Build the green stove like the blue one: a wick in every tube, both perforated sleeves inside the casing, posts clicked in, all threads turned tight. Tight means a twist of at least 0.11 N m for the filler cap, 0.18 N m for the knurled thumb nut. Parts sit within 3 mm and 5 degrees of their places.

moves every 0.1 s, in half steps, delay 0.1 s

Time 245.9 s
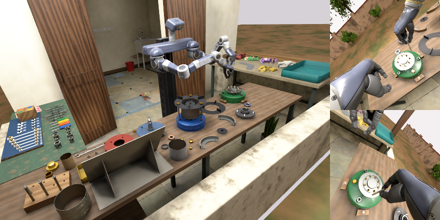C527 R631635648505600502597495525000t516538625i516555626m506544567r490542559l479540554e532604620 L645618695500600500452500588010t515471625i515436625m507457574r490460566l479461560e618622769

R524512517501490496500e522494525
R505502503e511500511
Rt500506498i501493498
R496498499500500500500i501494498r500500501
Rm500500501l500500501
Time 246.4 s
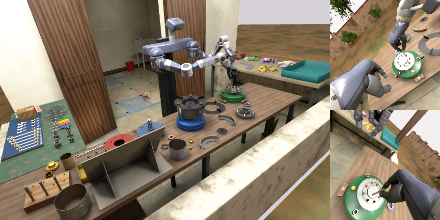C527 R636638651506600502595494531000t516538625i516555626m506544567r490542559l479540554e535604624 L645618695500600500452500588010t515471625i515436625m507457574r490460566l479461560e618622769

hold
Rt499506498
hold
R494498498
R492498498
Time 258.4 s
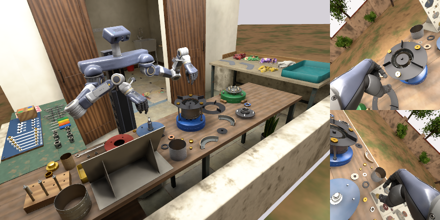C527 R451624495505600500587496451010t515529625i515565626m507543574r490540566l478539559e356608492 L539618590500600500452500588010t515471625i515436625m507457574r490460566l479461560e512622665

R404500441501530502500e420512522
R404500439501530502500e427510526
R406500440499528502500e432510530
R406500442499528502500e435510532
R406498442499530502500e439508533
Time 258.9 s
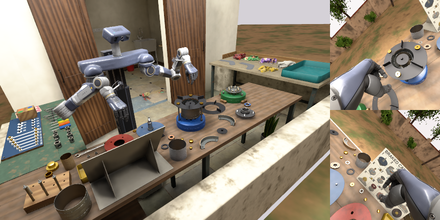C527 R425624478504600499571497429010t515529625i515565626m507543574r490540566l478539559e335611500 L539618590500600500452500588010t515471625i515436625m507457574r490460566l479461560e512622665

R404498439499530502500e443506535
R404498439502528501500e451508535
R406500440502528501500e456506534
R406500442499528502500
R406500442499530502500
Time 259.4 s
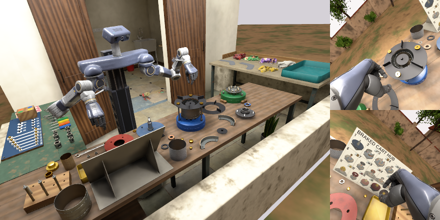C527 R400624462503600499549498413010t515529625i515565626m507543574r490540566l478539559e322613509 L538618590500600500452500588010t515471625i515436625m507457574r490460566l479461560e512622665

R406502440499530502500
R406510440499530502500e475500524
R408516442500530500500e477502525
R410524443500530500500e482508522
R411534445499528502500e487512519
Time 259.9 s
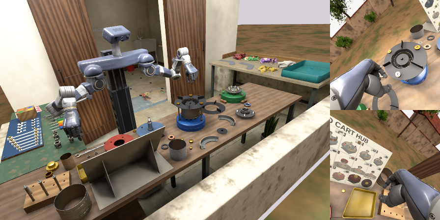C527 R375628445502600499522499403010t515529625i515565626m507543574r490540566l478539559e316615516 L538618590500600500452500588010t515471625i515436625m507457574r490460566l479461560e512622665

R413540446499528502500e491514516
R413544446500530500500e497514512
R415546446500530500500e498510508
R414546448499530502500
R414546448499530502500
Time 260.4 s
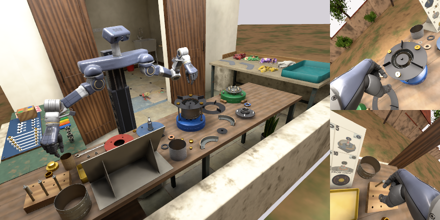C527 R351640430501600500495500400010t515529625i515565626m507543574r490540566l478539559e314618519 L538618590500600500452500588010t515471625i515436625m507457574r490460566l479461560e512622665

R417546447499528502500
R417544447499528502500
R417544447499530502500e515494481
R417544447499530502500e519488476
R421542448499528502500e525486469
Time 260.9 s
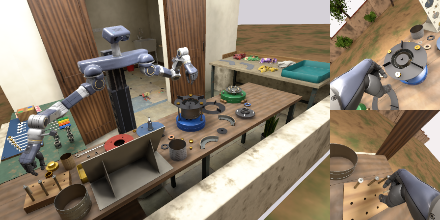C527 R328653415500600501468501405010t515529625i515564626m507543574r490540566l478539559e318618515 L538618590500600500452500588010t515471625i515436625m507457574r490460566l479461560e512622665

R435534456498524501500
R451524466498518501500
R474512483
R491502495
hold
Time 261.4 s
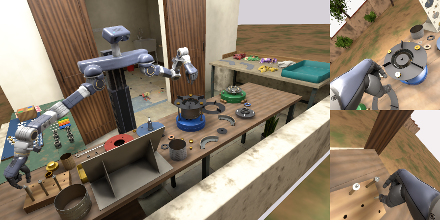C527 R317659407500600501456500410010t515529625i515564626m507543574r490540566l478539559e323616510 L538618590500600500452500588010t515471625i515436625m507457574r490460566l479461560e512622665

hold
R502498501500502500500
R500498500
hold
R499498504
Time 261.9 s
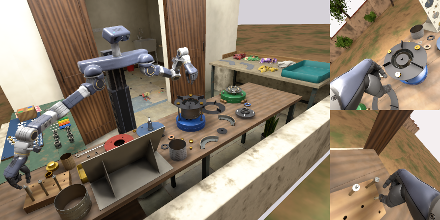C527 R317659407500600501455500411010t515529625i515564626m507543574r490540566l478539559e323616509 L538618590500600500452500588010t515471625i515436625m507457574r490460566l479461560e512622665

R493508512
R486518521
R489524518
R493528511
R499530504
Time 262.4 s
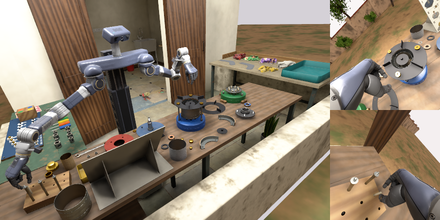C527 R315664410500600500455500411010t515529625i515564626m507543574r490540566l478539559e322619512 L538618590500600500452500588010t515471625i515436625m507457574r490460566l479461560e512622665

R499528502
R501516502
R499504502
hold
R499498502
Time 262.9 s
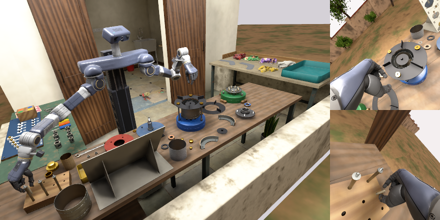C527 R315669410500600500455500411010t515529625i515564626m507543574r490540566l478539559e322621513 L538618590500600500452500588010t515471625i515436625m507457574r490460566l479461560e512622665

hold
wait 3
R503498505
hold
hold
hold
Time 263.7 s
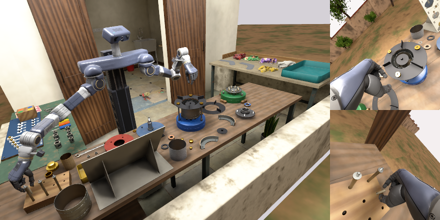C527 R315669411500600500455500411010t515529625i515564626m507543574r490540566l478539559e322621513 L538618590500600500452500588010t515471625i515436625m507457574r490460566l479461560e512622665

Rt500506500i501493500
hold
Rt500506500i501493500
Rt500506500i501493500
Rt500506499i501493499
hold
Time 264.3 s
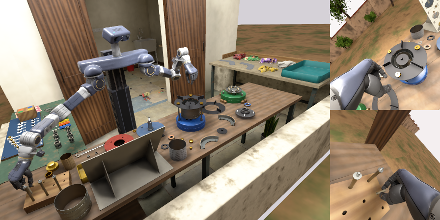C527 R315669411500600500455500411000t515536625i516556627m507543574r490540566l478539559e322621513 L538618590500600500452500588010t515471625i515436625m507457574r490460566l479461560e512622665

Rt501506498i501493498r500500499
Rt501508497i501492497m500500497r500500497l501501498
hold
Rt501507498m500500497r500500497l501500497
Ri501493498m500500497r500500497l500500498
